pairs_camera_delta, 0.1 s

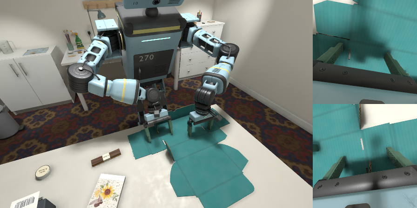R 21 156 728, 22 96 18, -92 27 -29, 110. L 225 139 749, 6 84 54, -93 24 -28, 110. Base. Camera 1391, -2 -79 -62

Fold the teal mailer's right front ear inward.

R: position x=+2 y=+12 z=+5 rotation rx=-0.1 ry=+0.0 rz=-0.1 | L: position x=-1 y=+10 z=+12 rotation rx=+0.2 ry=-0.1 rz=+1.3 | base forward=+0 left=+0 turn_left=+0.0
